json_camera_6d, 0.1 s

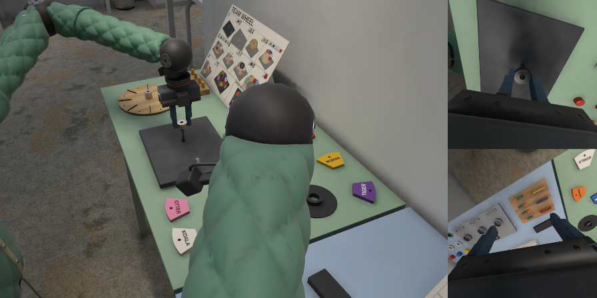R 47 145 504, 1 80 60, -15 -59 79, 110. L -124 -79 1133, 1 80 60, 93 -23 29, 31. Base. Camera 706, -1 -80 -60
{"right": {"position": [0.047, 0.145, 0.504], "rotation": [-0.988, 0.097, -0.119, -0.154, -0.593, 0.791], "gripper": 0.110}, "left": {"position": [-0.124, -0.079, 1.133], "rotation": [-0.369, -0.552, 0.748, 0.929, -0.227, 0.291], "gripper": 0.031}, "base": [0.000, 0.000, 0.000]}

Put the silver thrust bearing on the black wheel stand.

{"right": {"position": [0.046, 0.145, 0.504], "rotation": [-0.988, 0.097, -0.119, -0.154, -0.593, 0.790], "gripper": 0.110}, "left": {"position": [-0.124, -0.074, 1.136], "rotation": [-0.369, -0.553, 0.747, 0.929, -0.227, 0.291], "gripper": 0.000}, "base": [0.000, 0.000, 0.000]}
